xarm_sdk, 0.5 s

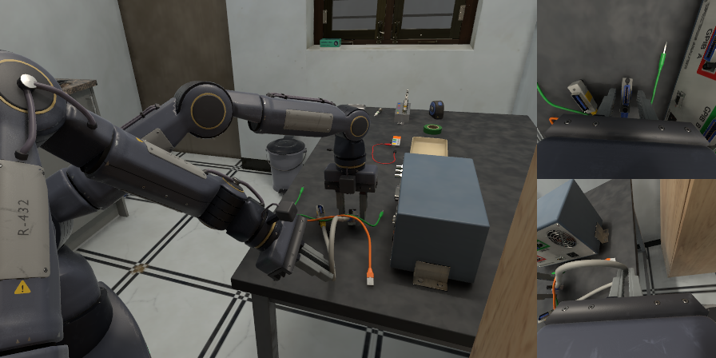R 491 -5 870, 65 -42 -63, -69 -67 -28, 8. L 680 151 833, 3 -9 -100, 63 -77 9, 38. Camera 196 -403 1320, 39 79 -47, 88 -46 -5
right.set_servo_cartesian([491.3, -4.8, 869.7, -156.3, -46.3, -63.8])
right.set_gripper_position(59)
left.set_servo_cartesian([679.9, 150.7, 833.1, 174.6, 1.9, 39.0])
left.set_gripper_position(290)

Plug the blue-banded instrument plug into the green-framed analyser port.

right.set_servo_cartesian([491.2, -4.8, 869.9, -156.1, -46.3, -63.9])
right.set_gripper_position(0)
left.set_servo_cartesian([679.9, 150.5, 830.3, 174.7, 2.0, 39.0])
left.set_gripper_position(0)
